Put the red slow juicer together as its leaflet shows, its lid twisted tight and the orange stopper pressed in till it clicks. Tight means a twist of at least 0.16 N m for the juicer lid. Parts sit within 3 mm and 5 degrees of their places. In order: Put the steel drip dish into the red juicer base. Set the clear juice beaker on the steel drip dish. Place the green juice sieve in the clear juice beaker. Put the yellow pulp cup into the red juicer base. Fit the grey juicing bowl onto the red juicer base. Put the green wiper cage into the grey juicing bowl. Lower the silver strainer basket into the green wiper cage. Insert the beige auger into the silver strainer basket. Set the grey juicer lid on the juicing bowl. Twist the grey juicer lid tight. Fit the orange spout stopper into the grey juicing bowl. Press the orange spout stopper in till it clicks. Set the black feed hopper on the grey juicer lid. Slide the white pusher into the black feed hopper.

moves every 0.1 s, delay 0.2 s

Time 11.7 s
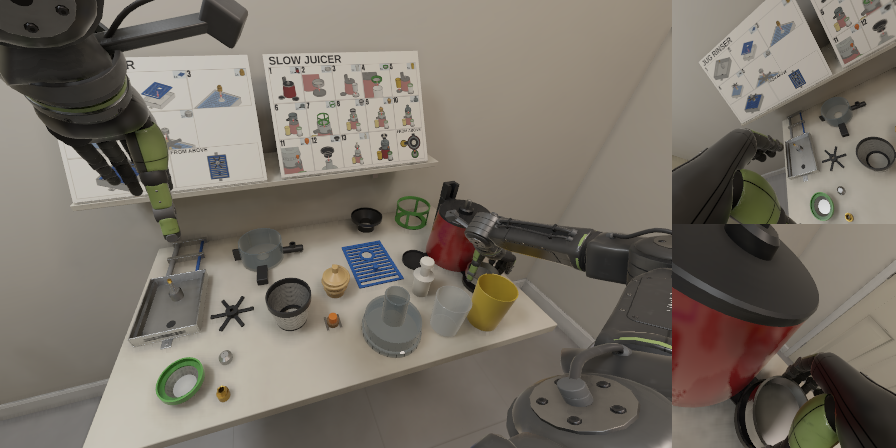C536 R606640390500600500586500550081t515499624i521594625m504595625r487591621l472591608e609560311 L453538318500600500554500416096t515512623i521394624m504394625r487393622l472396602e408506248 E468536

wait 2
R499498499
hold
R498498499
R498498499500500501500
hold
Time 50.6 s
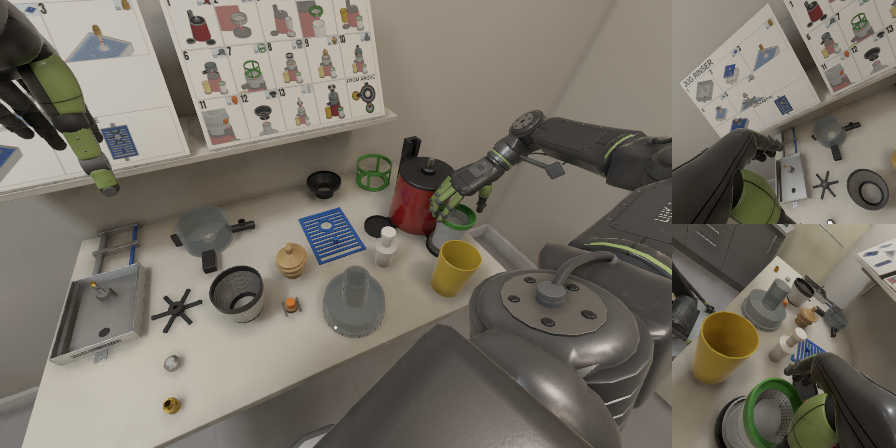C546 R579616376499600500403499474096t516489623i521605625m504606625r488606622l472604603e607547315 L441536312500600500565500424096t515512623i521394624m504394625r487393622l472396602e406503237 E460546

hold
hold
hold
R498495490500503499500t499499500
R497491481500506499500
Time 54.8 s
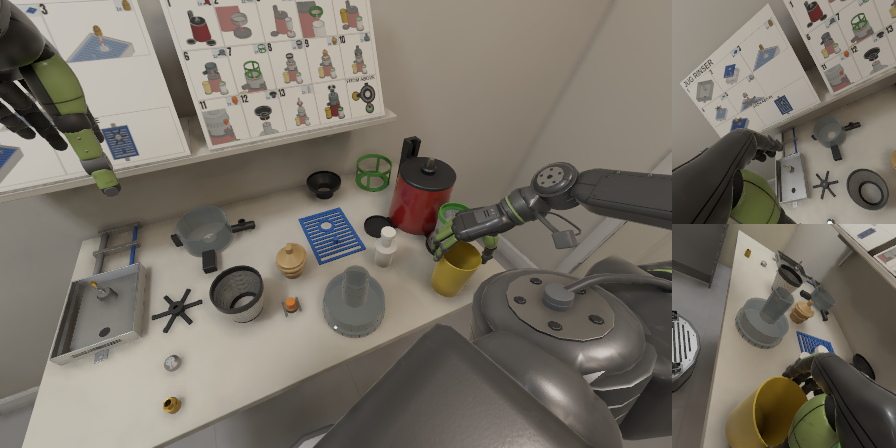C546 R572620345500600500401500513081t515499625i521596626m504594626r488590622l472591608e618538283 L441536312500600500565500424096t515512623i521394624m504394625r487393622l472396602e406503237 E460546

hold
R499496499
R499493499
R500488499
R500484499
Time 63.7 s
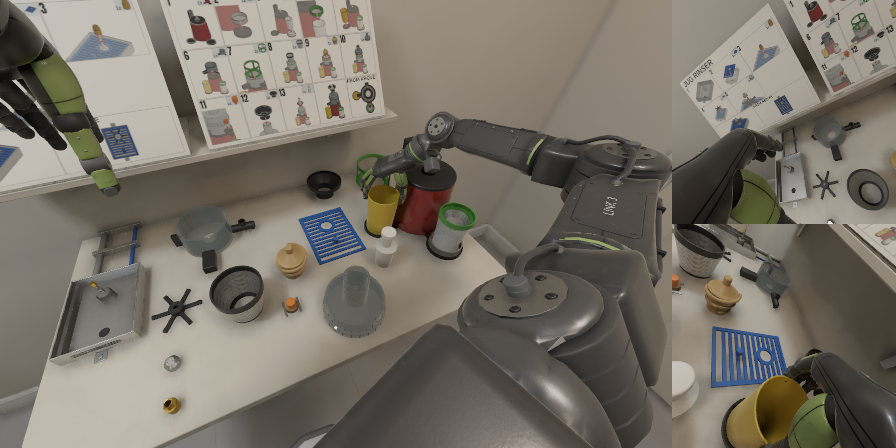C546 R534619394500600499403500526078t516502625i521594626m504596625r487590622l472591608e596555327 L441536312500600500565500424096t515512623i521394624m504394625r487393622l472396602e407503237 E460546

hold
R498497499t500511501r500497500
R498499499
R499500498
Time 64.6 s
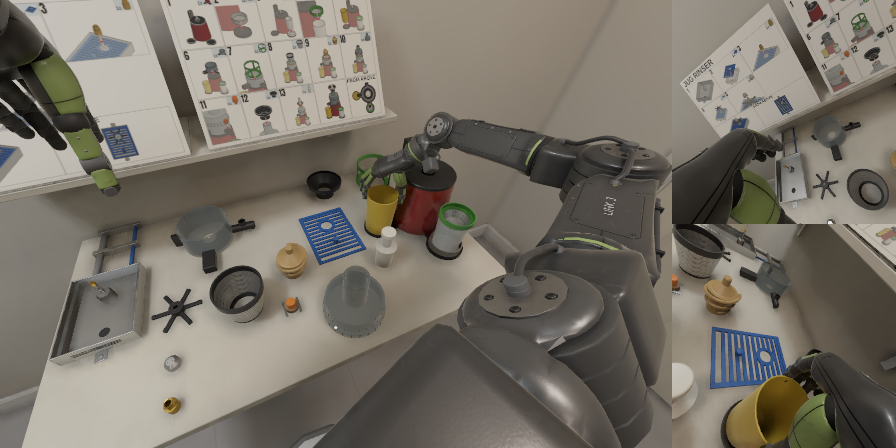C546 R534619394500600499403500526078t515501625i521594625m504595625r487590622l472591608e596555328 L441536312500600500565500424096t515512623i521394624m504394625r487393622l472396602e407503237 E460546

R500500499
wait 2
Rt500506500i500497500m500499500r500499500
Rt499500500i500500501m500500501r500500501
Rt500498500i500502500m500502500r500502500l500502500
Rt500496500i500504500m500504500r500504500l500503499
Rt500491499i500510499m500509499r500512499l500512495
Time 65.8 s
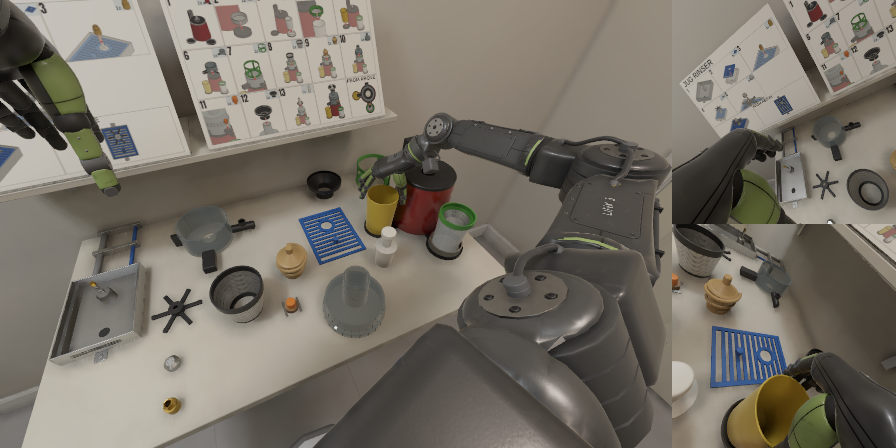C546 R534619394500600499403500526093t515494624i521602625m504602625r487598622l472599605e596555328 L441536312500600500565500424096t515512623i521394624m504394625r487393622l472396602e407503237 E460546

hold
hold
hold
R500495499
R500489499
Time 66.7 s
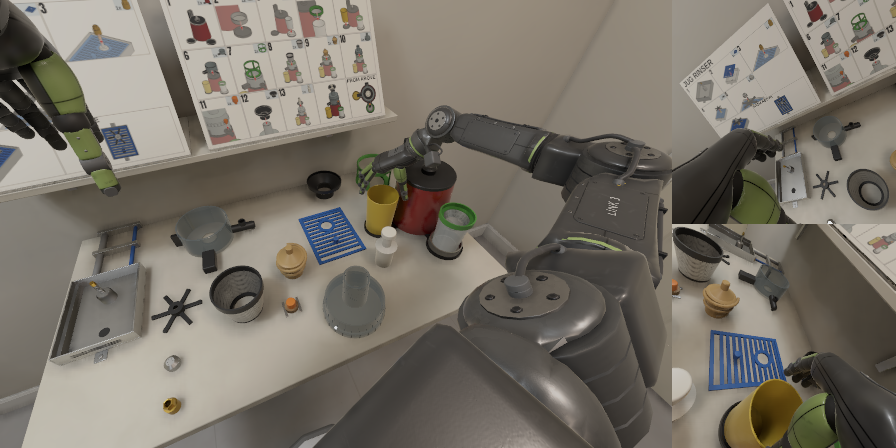C546 R534615394500600499403500526096t515490624i521604624m504604625r487604622l472603603e596554327 L441536312500600500565500424096t515512623i521394624m504394625r487393622l472396602e407503237 E460546

hold
hold
hold
R491496495t500513501i500485501m500489500r500489500l501491504
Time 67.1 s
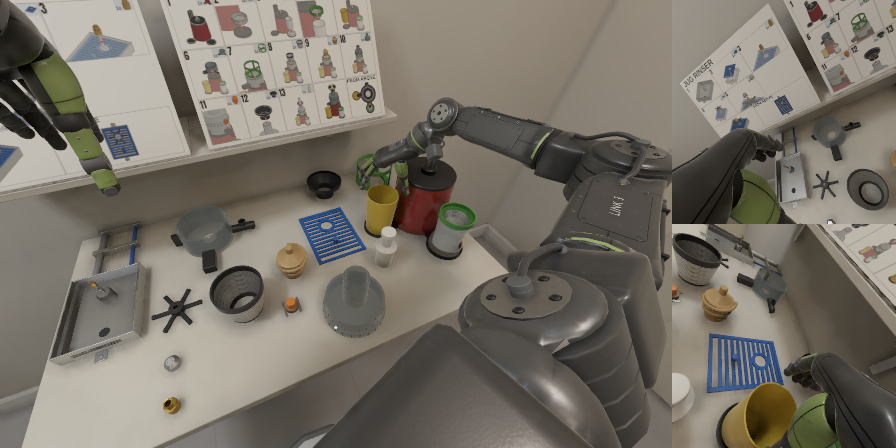C546 R534612394500600499403500526096t515490624i521604624m504604625r487604622l472603603e597554327 L441536312500600500565500424096t515512623i521394624m504394625r487393622l472396602e407503237 E460546

R481493491500500501500
R472490488501500502500t500512500i500486500m500489500r500489500l500492504
R464490486501500503500t500509499i500489500m500488500r500489500
R457493485501500503500t500510500i500488500m500488500r500489500l500488502
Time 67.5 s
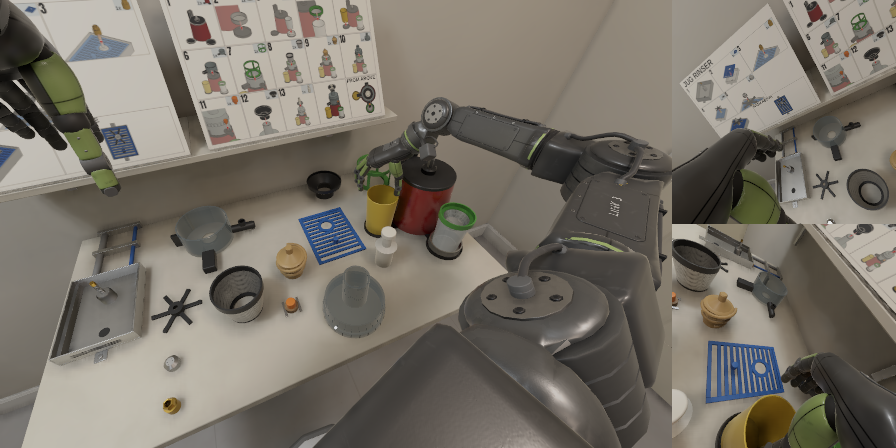C546 R528610392499600499403499526075t515502625i521590625m504594625r487594622l473595607e596554328 L441536312500600500565500424096t515512623i521394624m504394625r487393622l472396602e407503237 E460546

R454497485501500504500t500513500i500488500m500488500r500489500l501490502
R453502485502499505500t500512500i500488500m500488500r500488500l500487501
R453506486502499505500t500510500i500495500m500488500r500488500l500489500
R453509488501499505500t500507500i500496500m500494500r500494500l500490500e480514513
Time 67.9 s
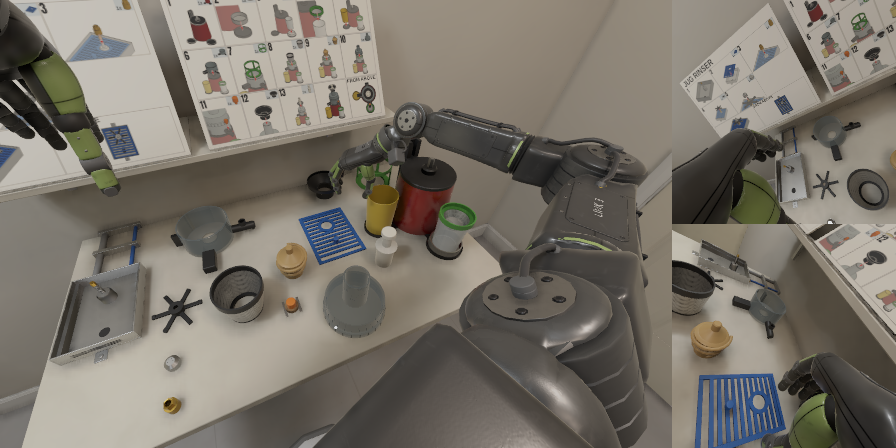C546 R509608386493600501404493526049t515514625i521576625m504581626r487581622l473584609e593558331 L441536312500600500565500424096t515512623i521394624m504394625r487393622l472396602e407503237 E460546

R452510489502499506500t500502500i500498500m500496500r500496500l500496500
R453510491502499506500t500499500i500499500l500498500
R453510492501498505500t500504499i500497499m500497499
R452510493502498505500t500500499i500499500m500499500
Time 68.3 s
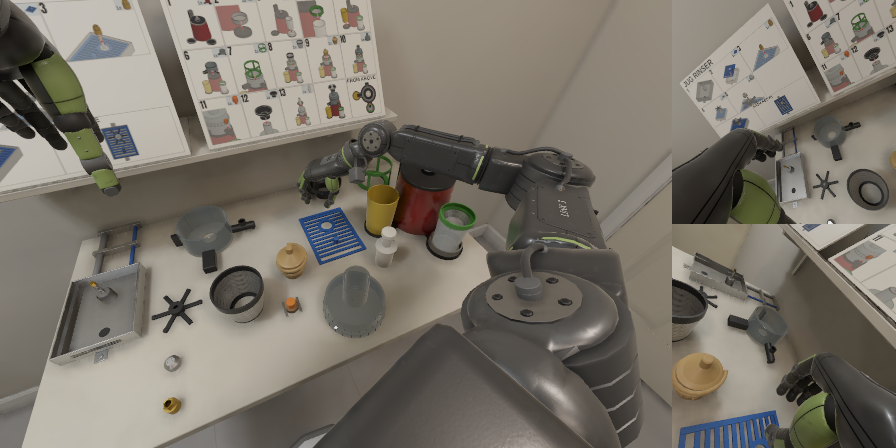C546 R490612381486599503404486524035t515522625i521571625m504572626r487572622l472574609e584564336 L441536312500600500565500424096t515512623i521394624m504394625r487393622l472396602e407503237 E460546

R453510493502498505500t500505499i500498499m500499499
R453510493501498506500t500500501i500501500m500501500
R453509493501498506500
R453509493502498505500e464514506
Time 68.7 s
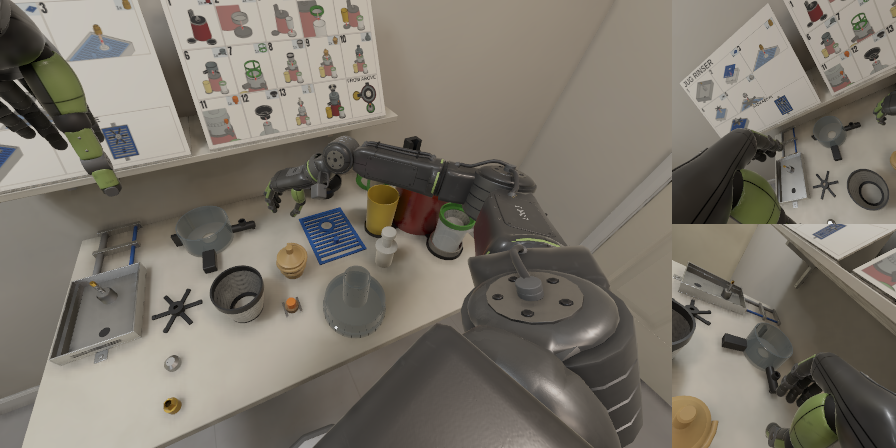C546 R467618378478597503405478520030t515524624i521569625m504570625r487571622l472573609e571573341 L441536312500600500565500424096t515512623i521394624m504394625r487393622l472396602e407503237 E460546

R452509494502498505500i500501501e462512504
R452508495501498505500
R453507496501498505500
R458506497501497504500
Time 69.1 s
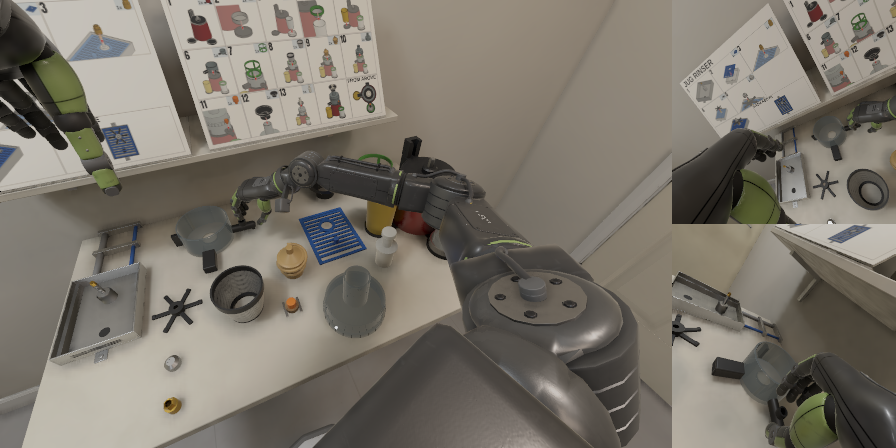C546 R448622376471596504406471517032t515523625i521570625m504571625r487571622l472573609e554579343 L441536312500600500565500424096t515512623i521394624m504394625r487393622l472396602e407503237 E460546

R466504497501497503500t500500499
R476502498
R484500498501499501500
R492499499
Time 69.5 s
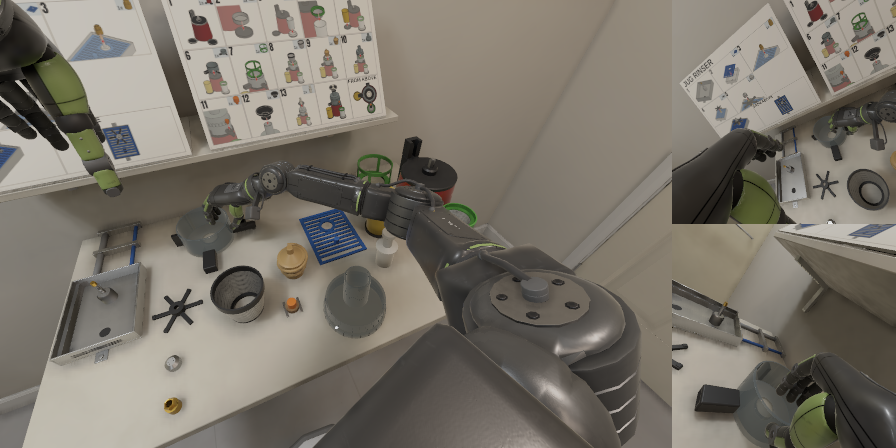C546 R429626375466594503407466513032t515523625i521571626m504571625r487571622l472573609e538584342 L441536312500600500565500424096t515512623i521394624m504394625r487393622l472396602e408503237 E460546

hold
hold
hold
R500505499500500499500
R499512498500500498500
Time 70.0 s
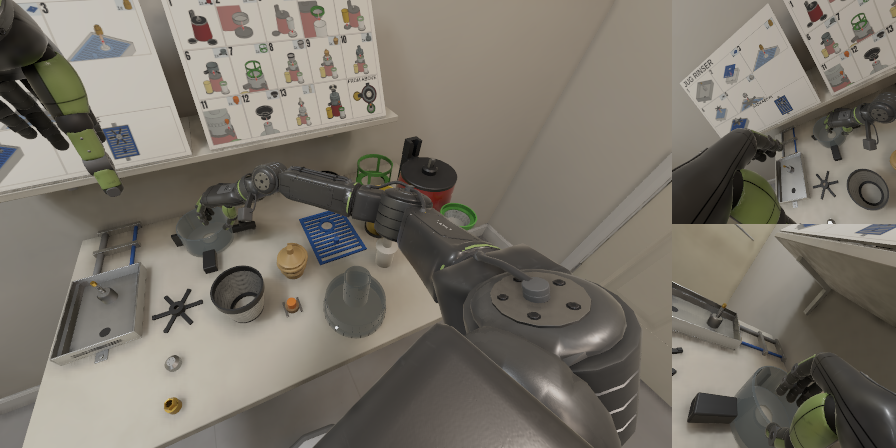C546 R425626375465594503407465512032t515523624i521571626m504571625r487571622l472573609e533585342 L442536312500600500565500424096t515512623i521394624m504394625r487393622l472396602e408503237 E460546

R499517498500500497500
R499519499500501496500
R499520498499501496500
R499519498499500496500
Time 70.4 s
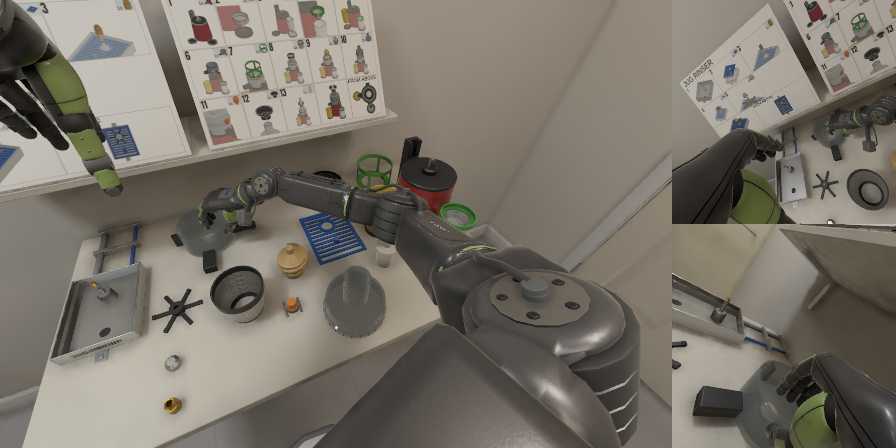C546 R425631375468595503406467512032t515523624i521571626m504571625r487571622l472573609e531586341 L441536312500600500565500424096t515512623i521394624m504394625r487393622l472396602e408503237 E460546

R499518498500500496500
R499515499500500497500
R500511499500500498500
R500508499500500498500
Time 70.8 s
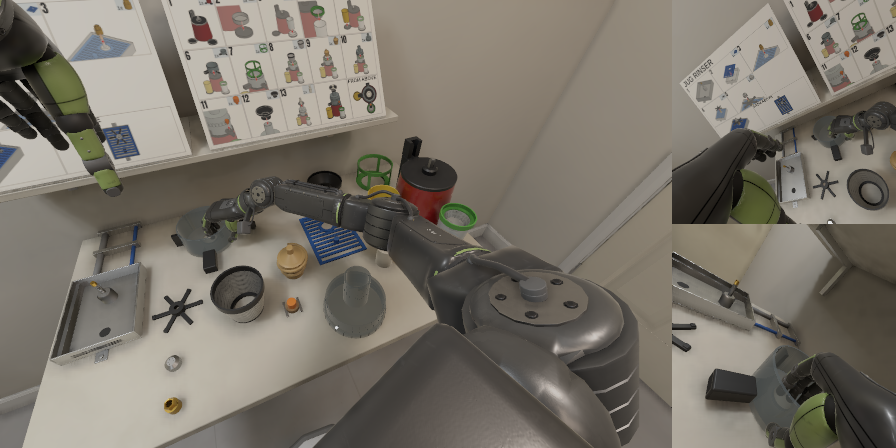C546 R425640374473596502404473513032t515523624i521571626m504571625r487571622l472573609e527588339 L441536312500600500565500424096t515512623i521394624m504394625r487393622l472396602e408503237 E460546

hold
hold
hold
hold
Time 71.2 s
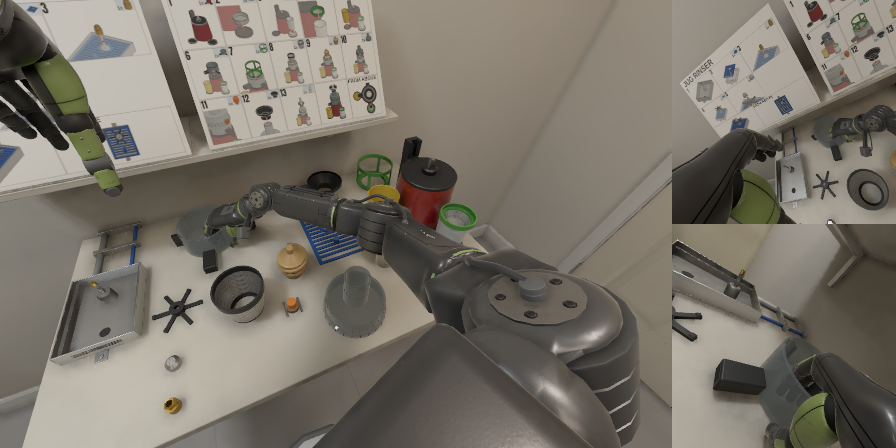C546 R425645374476597502404476513032t515523624i521571626m504571625r487571622l472573609e525589338 L441536312500600500565500424096t515512623i521394624m504394625r487393622l472396602e408503237 E460546

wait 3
Rt500504500i500494499m500495500r500494500l500495500
hold
Ri500494500r500494499l500495500
Rt500503500i500496500m500495500r500494499l500495500
Rt500503500i500496500m500495500r500494500l500494500
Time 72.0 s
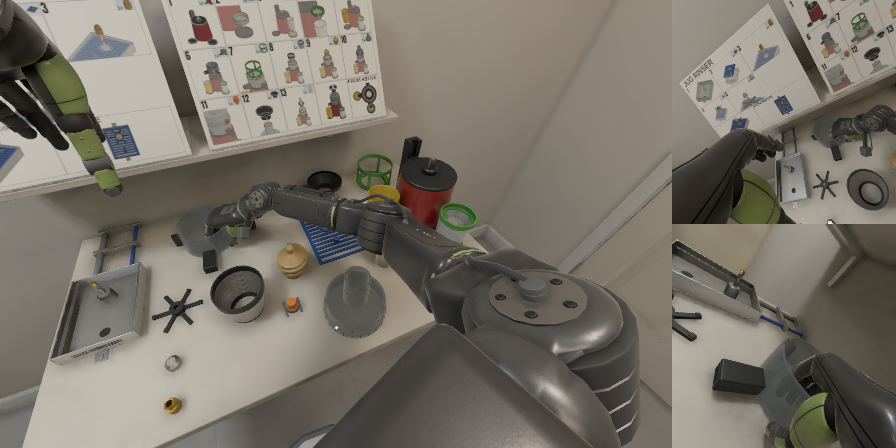C546 R425645375476597502404476513028t515525624i521568625m504568625r487568622l472571609e525589338 L441536312500600500565500424096t515512623i521394624m504394625r487393622l472396602e408503237 E460546

Ri500495500l500494500
Rt500503500i500496500m500495500r500495500l500494500
Rt500503500i500496500m500495500r500494500l500494500
Rt500504500i500495500m500495500r500494500l500494500
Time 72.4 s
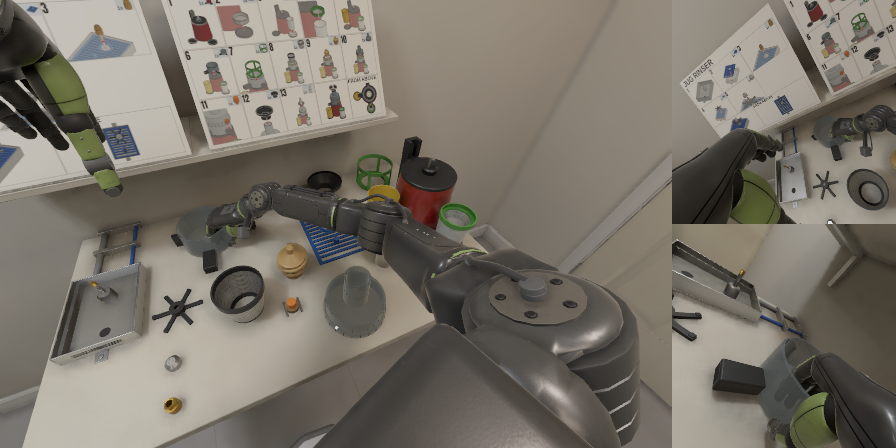C546 R425645375476597502404476513017t515529624i521561625m504562625r487560622l472563609e525589338 L441536312500600500565500424096t515512623i521394624m504394625r487393622l472396602e408503237 E460546

Rt500504500m500495500r500495500l500494500
Rt500504500i500495500m500495500r500496500
Rt499504500i500499500m500495500
Rt499504500
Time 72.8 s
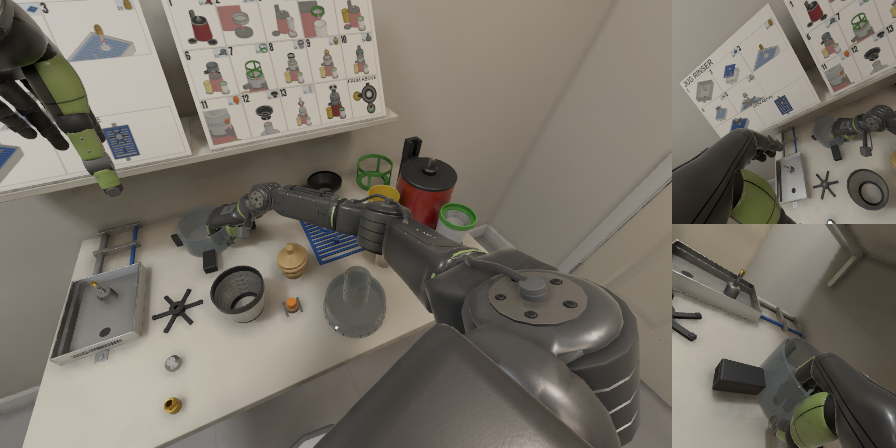C546 R425645375476597502404476513008t516533624i521557626m504556625r487554622l472556610e525589338 L441536312500600500565500424096t515512623i521394624m504394625r487393622l472396602e408503237 E460546

Rt500504499i500496499m500499500r500497500l501496500
Rt501512496i499491497m501498499l501498499
Rt502516494i499488496m501497498l501497499
Ri499490496
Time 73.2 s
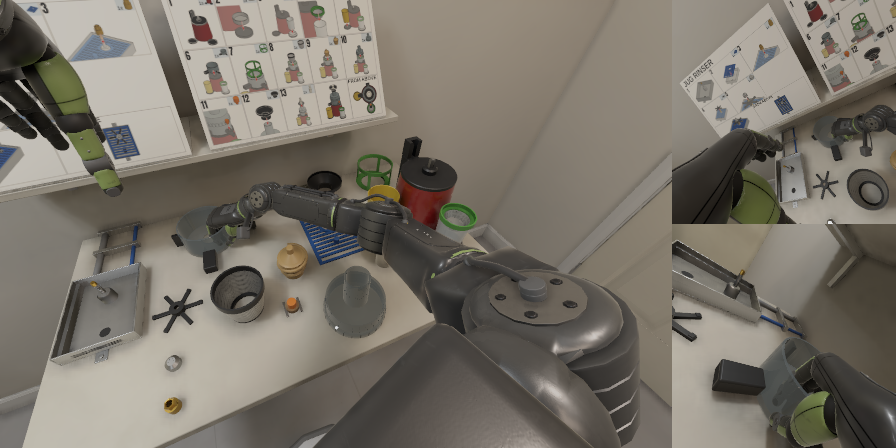C546 R425645375476597502404476513003t515535625i521556626m504551625r487551622l472554610e525589338 L441536312500600500565500424096t515512623i521394624m504394625r487393622l472396602e408503237 E460546

R500498499t501516494i499489496m500497499r501498500
R500496499
R500494499m500498499
R500490499t501517494i499488496
R500484498t501520493i499487495
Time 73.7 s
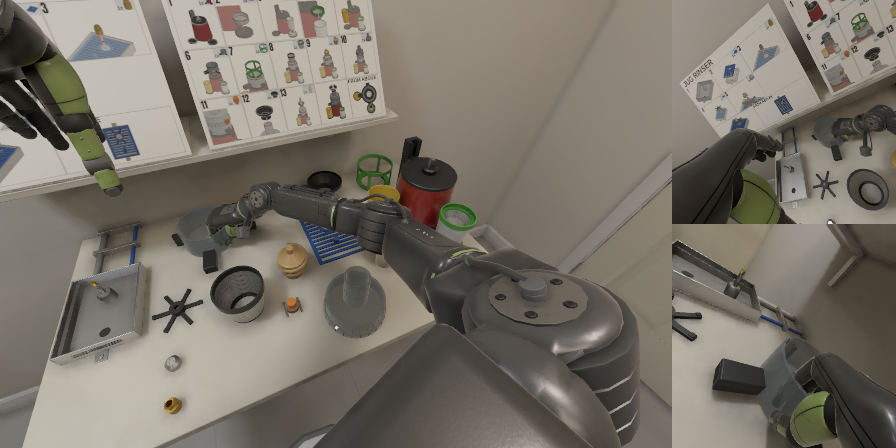C546 R425645375476597502404476513000t516537624i521554626m504549624r487548622l472552609e525589338 L441536312500600500565500424096t515512623i521394624m504394625r487393622l472396602e408503237 E460546

R500480498t501522491i499486494m500497498e505490506
R500479498t501523490i500486494
R501484499t501524490i500485494m500496498
R500491498
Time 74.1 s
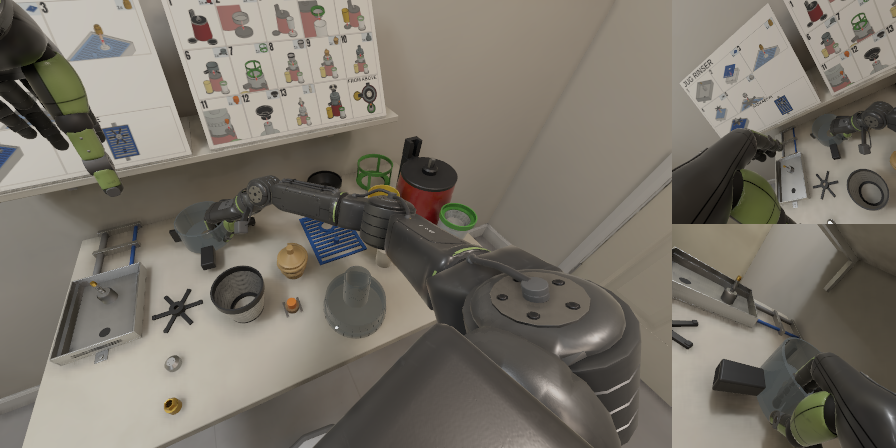C546 R425640374476597502404476513000t516537624i520554626m504549624r488548622l472552609e527586340 L442536312500600500565500424096t515512623i521394624m504394625r487393622l472396602e408503237 E460546

Rr500496498l500498499
hold
hold
R510494498501504501500
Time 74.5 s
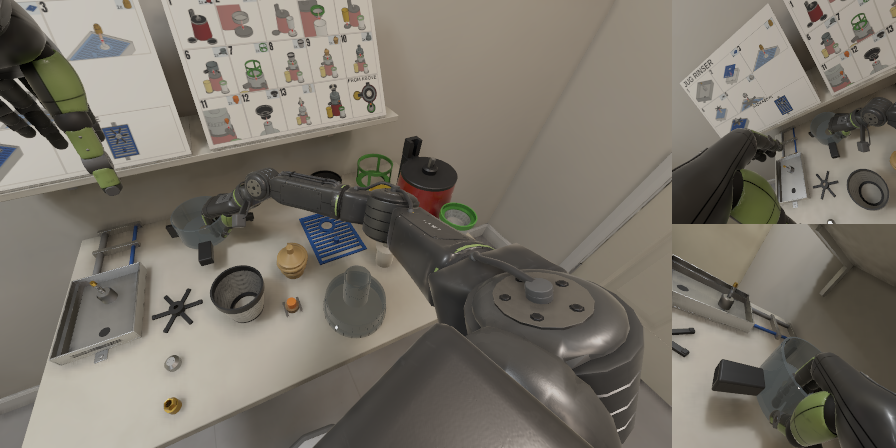C546 R425635375476597502404476513000t516537624i521553626m504548624r488547622l472552609e527584341 L442535312500600500565500424096t515512623i521394624m504394625r487393622l472396602e408503237 E460546

R520490498501507501500
R531486498500510501500
R538483496500512500500r501498499l499499500
R544482496500514500500
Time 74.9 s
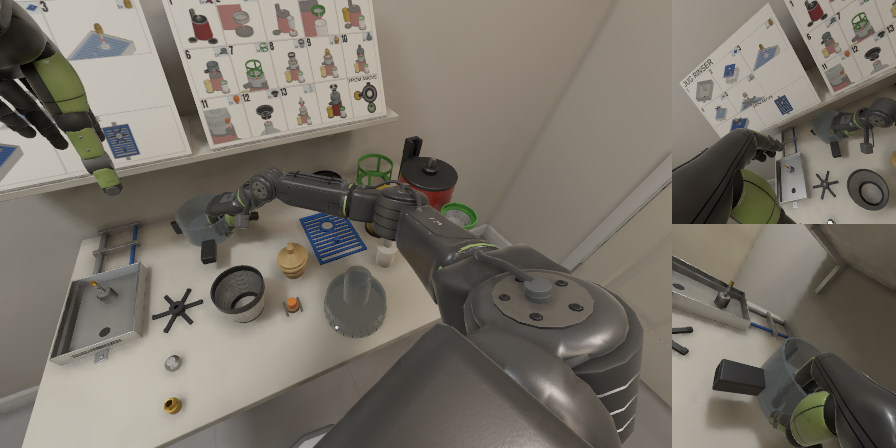C546 R429634375476597504405476518000t516537624i521553626m504548624r487546622l472552609e534584342 L442536312500600500565500424096t515512623i521394624m504394625r487393622l472396602e408503237 E460546

R545480496500516501500
R547480496500516500500
R546479496500516500500
R546480497500516500500
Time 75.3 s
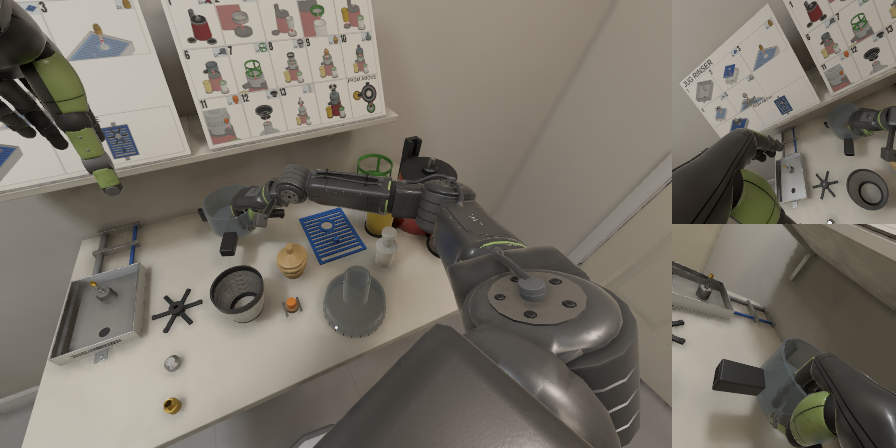C546 R447626374477597509411475537000t516537624i521553626m504548624r488547622l472552609e554581343 L441536312500600500565500424096t515512623i521394624m504394625r487393622l472396602e407503237 E460546

R547480497500516500500
R548480496499516500500
R547480497499515500500
R547480497500516500500t499524490l500498500
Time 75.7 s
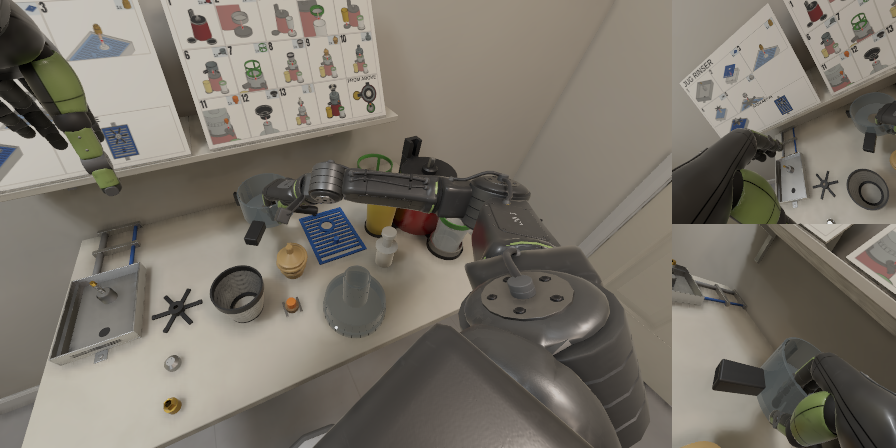C546 R468618373480597514422475558000t516537624i521553626m504548624r488547622l472552609e573576339 L441536312500600500565500424096t515512623i521394624m504394625r487393622l472396602e407503237 E460546

R547480497500516500500
R548480498500515500500
R548480498500515500500
R547480499500516500500
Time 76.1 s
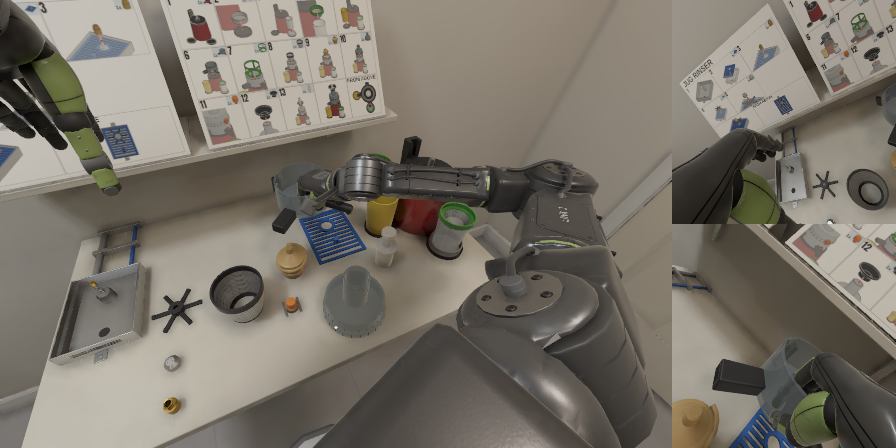C546 R488610373483597518438475575000t516537624i521553626m504548624r488547622l472551610e588565333 L441536312500600500565500424096t515512623i521394624m504394625r487393622l472396602e407503237 E460546

R547480499500516499500
R546479500500515499500
R546478501500515500500
R546478503500515500500e516469469
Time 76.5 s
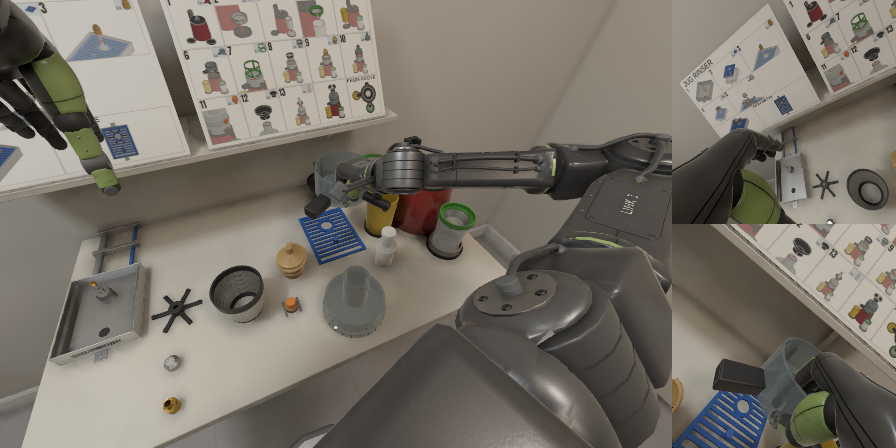C546 R510602373487597521457475587000t516537624i521553626m504548624r488547622l472551610e601548323 L441536312500600500565500424096t515512623i521394624m504394625r487393622l472396602e407503237 E460546

R545479505500514500500
R545480510500514500500
R544481515501514500500
R543483521501514500500
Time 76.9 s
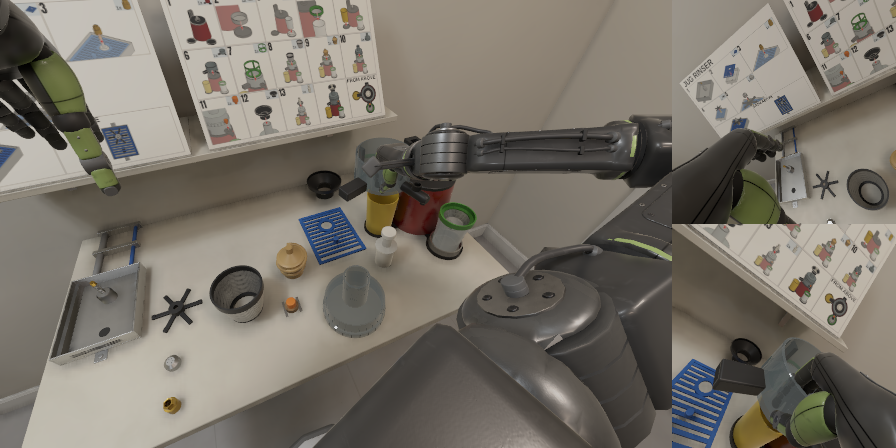C546 R530593375492597523478476594000t516537624i521553626m504548624r488547622l472551610e608534310 L441536312500600500565500424096t515512623i521394624m504394625r487393622l472396602e407503237 E460546

R540487525500513499500
R533491524499510499500
R525495522500507500500
R517497517500505500500
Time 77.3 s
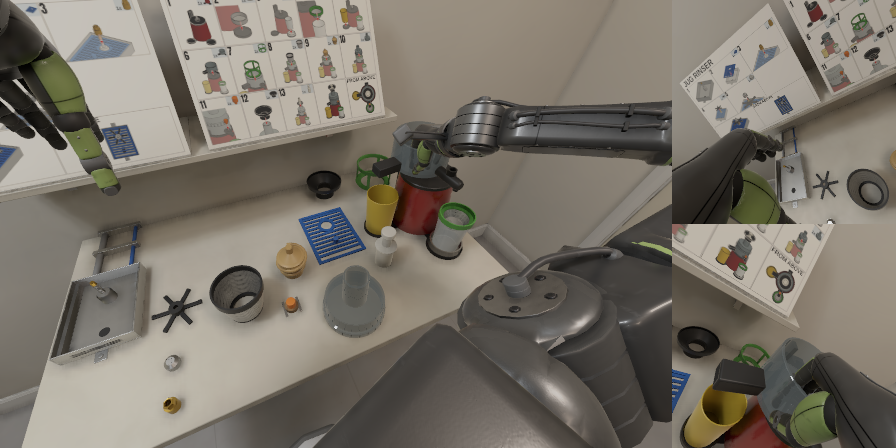C546 R547587383496597524496475597000t516537624i521553626m504548624r488547622l472551610e610527302 L441536312500600500565500424096t515512623i521394624m504394625r487393622l472396602e407503237 E460546

R511498511
R506498505501501499500
hold
Rt498524490i499484493m500498499l500498499
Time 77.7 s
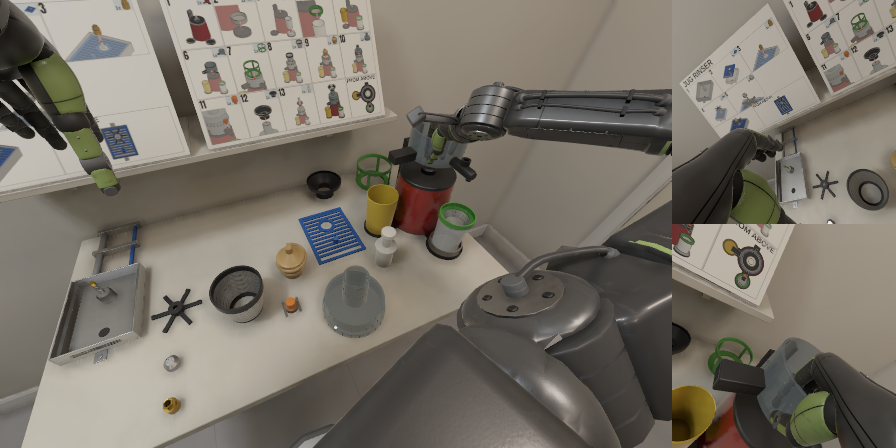C546 R557586392499597523506477597000t516537624i521553626m504548624r488547622l472551610e609527303 L441536312500600500565500424096t515512623i521394624m504394625r487393622l472396602e406503237 E460546

R499497498
hold
R498499499
R498502499501499500500
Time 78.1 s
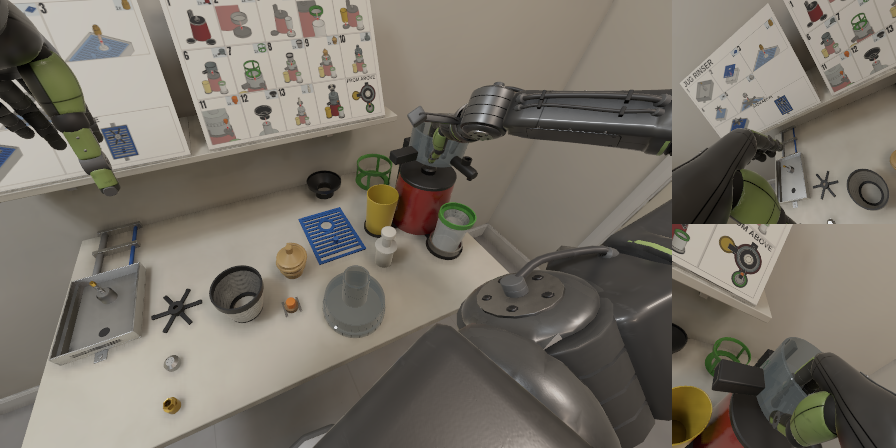C546 R558586393499597523506477597000t516537624i522553626m504548624r488547622l472551610e610527303 L441536312500600500565500424096t515512623i521394624m504394625r487393622l472396602e406503237 E460546

R498506499
R499510498
R500516498
R500521499
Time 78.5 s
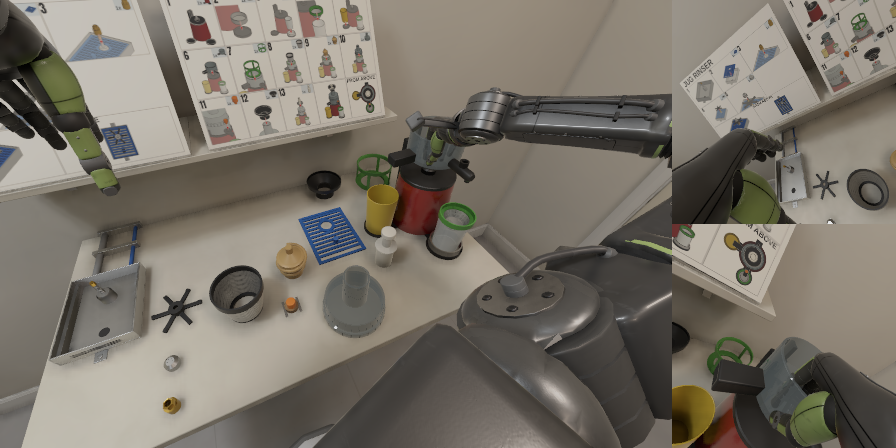C546 R557589394499597524505476597000t516537624i522553626m504548624r488547622l472551610e609528304 L441536312500600500565500424096t515512623i521394624m504394625r487393622l472396602e406503237 E460546

R500520499
R499515499
R499509498
R500505498
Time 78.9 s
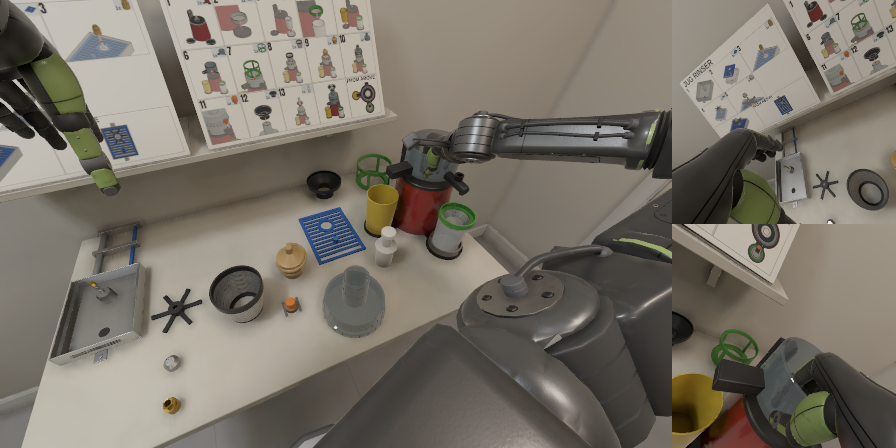C546 R558597393499597524505477597000t516537624i522553626m504548624r488546622l472551609e609531306 L441536312500600500565500424096t515512623i521394624m504394625r487393622l472396602e406503237 E460546

R500502498
R499501498
R499500498
hold
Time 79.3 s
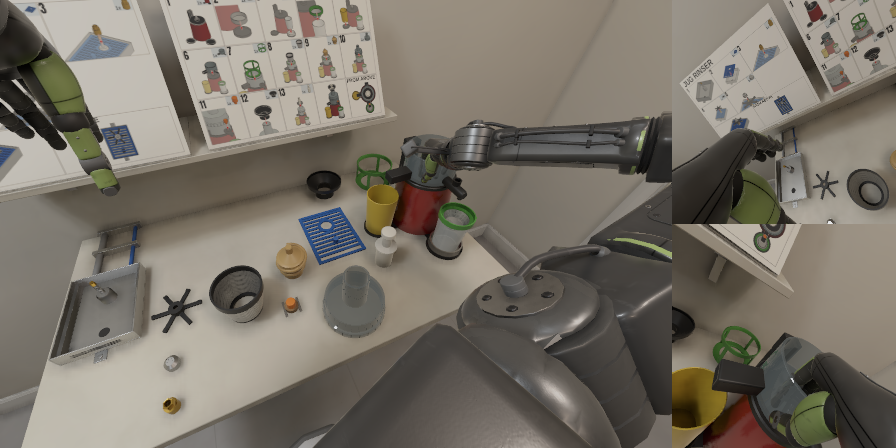C546 R558601393499597524505476597000t516537624i522553626m504548624r488546622l472551609e609532307 L441536312500600500565500424096t515512623i521394624m504394625r487393622l472396602e406503237 E460546

hold
R500500499t498513496i498492497m500499500r500499500l499499500
Rt500499500i500499500m500499500r500499500l501500500
Rt500498500i500502500m500502500r500502500l499502500
Rt500496500i501504500m500505500r500505500l499504500
Rt499491500i500511499m499514501r500515500l499515500
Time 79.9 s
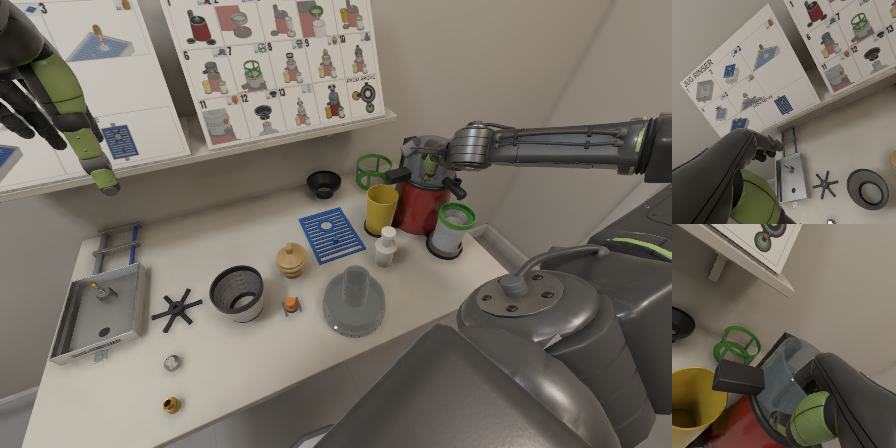C546 R558601394499597524505476597000t516536624i521554626m504548624r488546622l472551610e609532308 L441536312500600500565500424096t515512623i521394624m504394625r487393622l472396602e406503237 E460546

R499499498500500500500t499486500i500518500m500517501r499521500l500517500
Rt499491500i499512499m500514501r500516500
Rt499498500i499505500r500509500l501507499
R500498499i499499500
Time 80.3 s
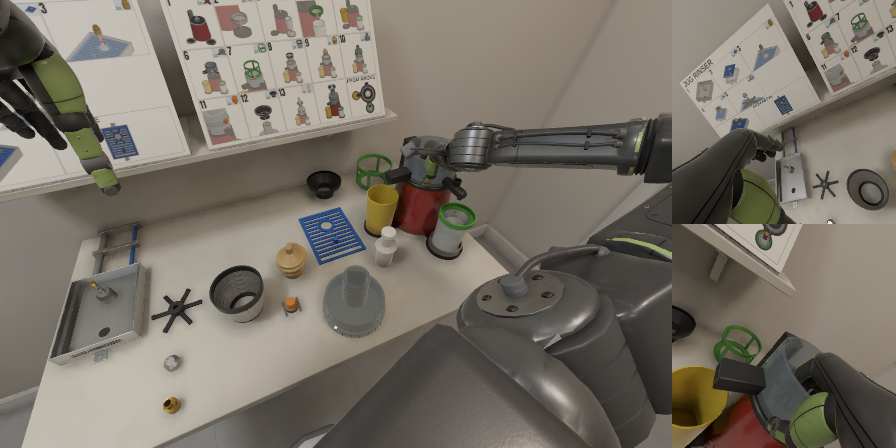C546 R558602393499597523505477597020t516527625i522564626m503560625r487560622l472564610e609532308 L441536312500600500565500424096t515512623i521394624m504394625r487393622l472396602e407503237 E460546

Ri500498500m500501500
R500495499
R500490499
R500484498
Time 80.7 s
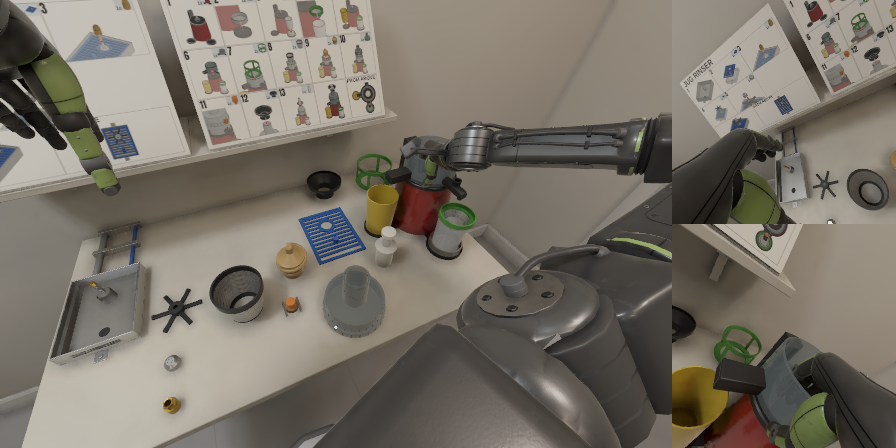C546 R558602393499597523505477597029t515525625i521569626m504567625r487568622l473570609e609532308 L441536312500600500565500424096t515512623i521394624m504394625r487393622l472396602e407503237 E460546

R500479498
R500476498
R500473499
R499474499
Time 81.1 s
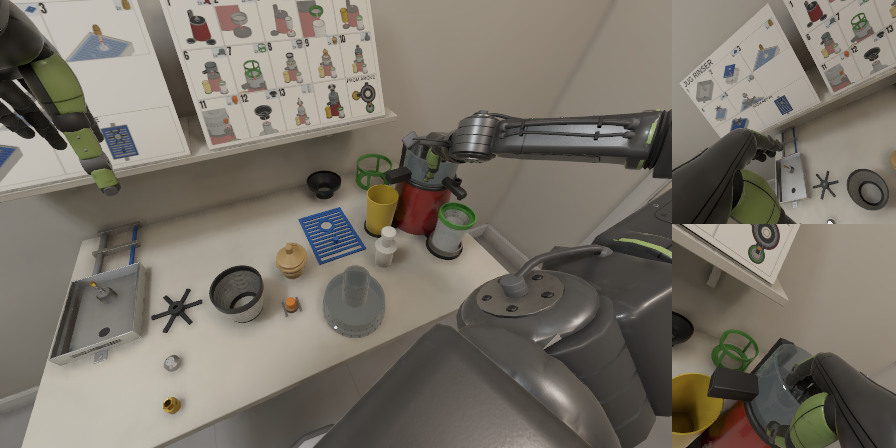C546 R558596393499597524505477597028t515525625i521568625m503568625r487568622l473571609e609530306 L441536312500600500565500424096t515512623i521394624m504394625r487393622l472396602e407503237 E460546

R500478499
R500486499
R500493499
hold
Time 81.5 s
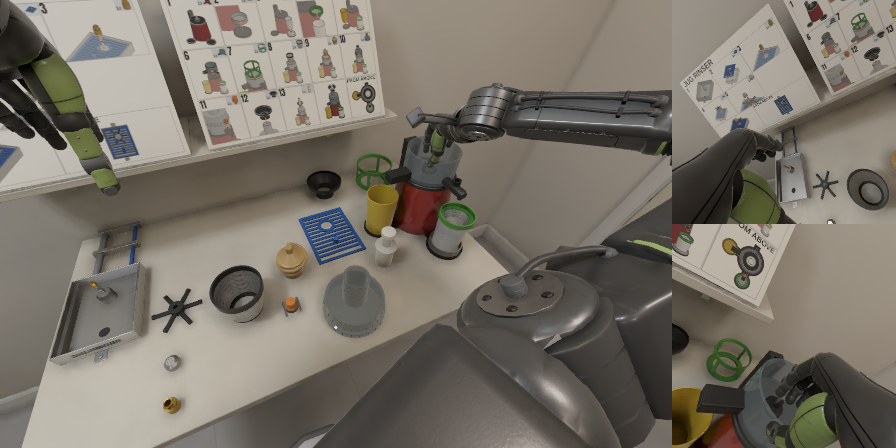C546 R558585394499597524505476597028t515525625i521568625m503568625r487568622l473571609e609527304 L441536312500600500565500424096t515512623i521394624m504394625r487393622l472396602e407503237 E460546

hold
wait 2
R499498498
R499499498
R499499498
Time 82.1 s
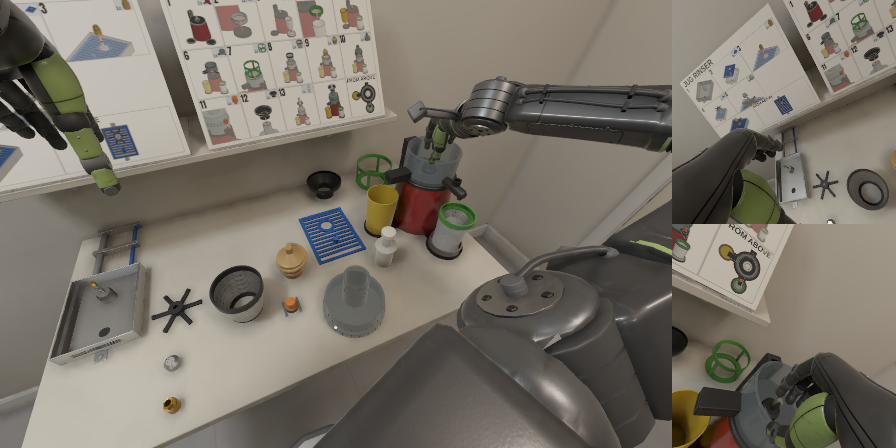C546 R558584394499597524505476597028t515525625i521568625m503568625r487568622l473571609e609527303 L441536312500600500565500424096t515512623i521394624m504394625r487393622l472396602e407503237 E460546

hold
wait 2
R492493497
R483487496
R477484496
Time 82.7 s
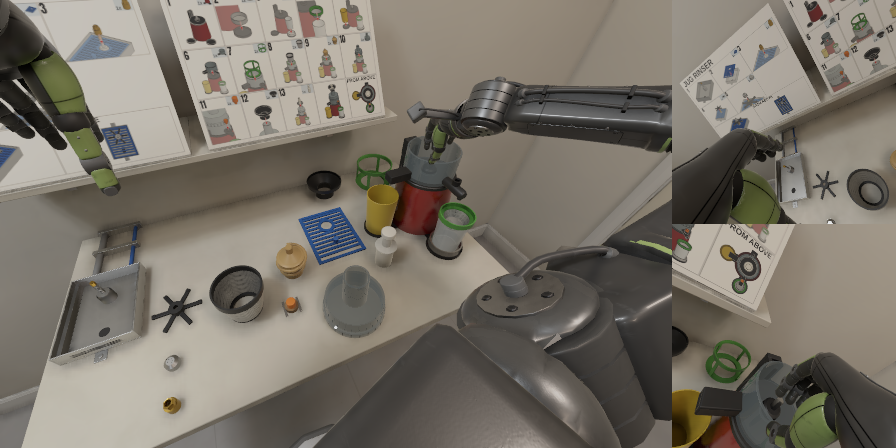C546 R557584393499597524505476597028t515525625i521568625m503568625r487568622l473571609e609527303 L441536312500600500565500424096t515512623i521394624m504394625r487393622l472396602e407503237 E460546

R475483495
R479485496
R485489497
R493494498
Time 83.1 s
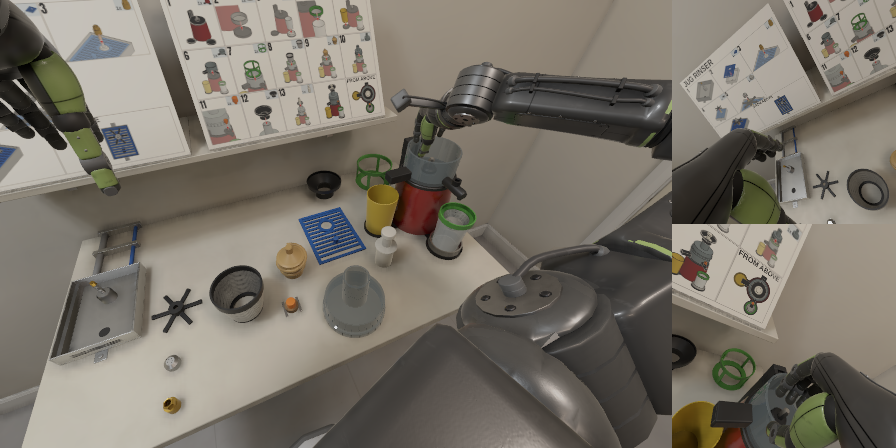C546 R550579392499597524505476597028t515525625i521568625m503568625r487568622l473571609e608530308 L441536312500600500565500424096t515512623i521394624m504394625r487393622l472396602e407503237 E460546

R498497498
hold
hold
hold
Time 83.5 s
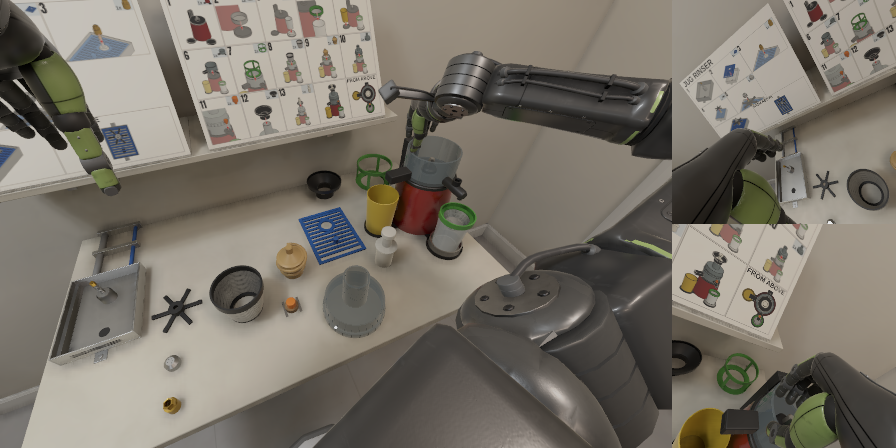C546 R544575392499597523505477597028t515525625i521568625m503568625r487568622l473571609e607532311 L441536312500600500565500424096t515512623i521394624m504394625r487393622l472396602e407503237 E460546

B500496500
B499490500
B498483500
B497477500
B496470499
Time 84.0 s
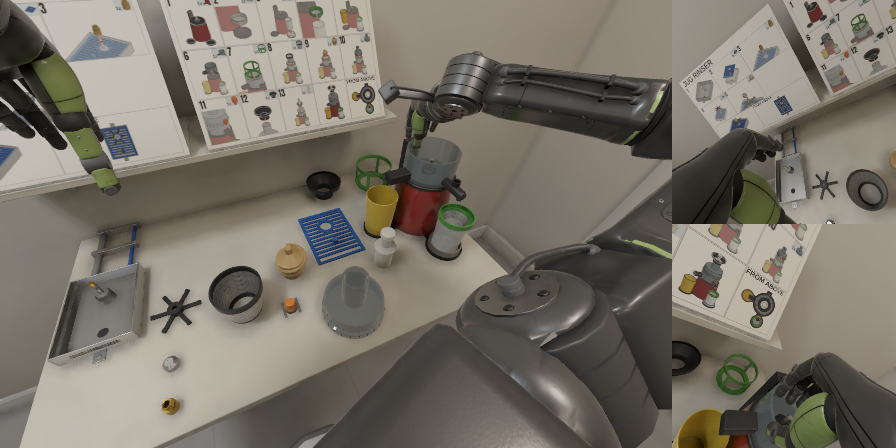C546 R545575392499597524505476597028t515525625i521568625m503568625r487568622l473571609e608532312 L441536312500600500565500424096t515512623i521394624m504394625r487393622l472396602e408503238 E460546

B496464499
B495459500
B494455500
B494452499
